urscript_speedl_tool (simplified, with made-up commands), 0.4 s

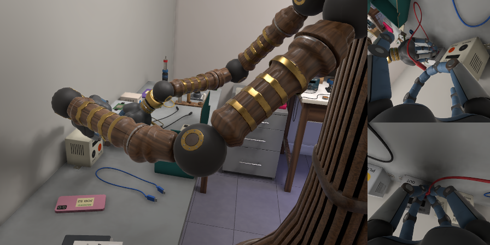R -242 620 1194, -66 75 8, -45 -31 -84, 6, tips 0 -13 178, 8 7 176, -7 12 177, -13 -10 178. L -248 491 1037, 16 57 80, -12 82 -56, 0, tips 0 6 163, 116 0 177, 0 -8 163, -117 0 176. Base. Camera 1465, 2 42 91, 100 -5 0

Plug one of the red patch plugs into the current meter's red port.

right: speedl(in_tool([-0.001, -0.001, 0.004, 0.00, 0.00, 0.00]), a=5)
right: rq_move(255)
right: set_thumb([0.000, 0.000, 0.000])
right: set_index([0.001, -0.010, 0.001])
right: set_middle([0.007, -0.004, -0.004])
right: set_ring([0.001, 0.011, -0.003])
left: speedl(in_tool([-0.001, 0.000, 0.001, 0.00, 0.00, 0.00]), a=5)
left: rq_move(255)
left: set_thumb([0.000, 0.000, 0.000])
left: set_index([0.000, 0.000, 0.000])
left: set_middle([0.000, 0.000, 0.000])
left: set_ring([0.000, 0.000, 0.000])
set_base([0.000, 0.000, 0.000])
